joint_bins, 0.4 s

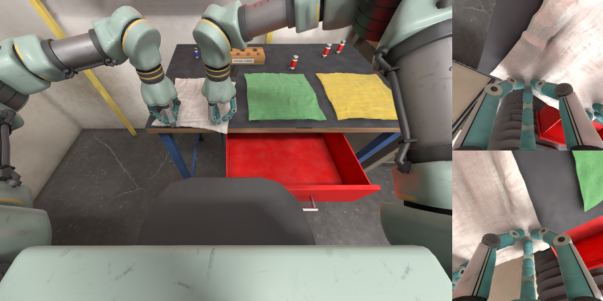R joints 118 5 -117 90 -85 80 20, 495 19 815, 1 0 -100, -87 -49 -1, 12, tips 0 -15 147, 12 7 146, -11 8 147. L joints 98 40 -88 108 -121 115 -1, 483 180 816, 0 -1 -100, 86 -51 1, 11, tips 0 13 146, 12 -7 147, -12 -7 147. Torso joints 163. Base. Head 0 55. Camera 112 -2 1188, 56 0 -83, 0 -100 0

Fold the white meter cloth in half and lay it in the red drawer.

129 128 128 128 129 129 127 49 128 121 127 135 132 128 120 132 128 129 128 128 128 128 129 128 47 128 134 128 135 124 128 121 124 127 128 128 128 128 128 128
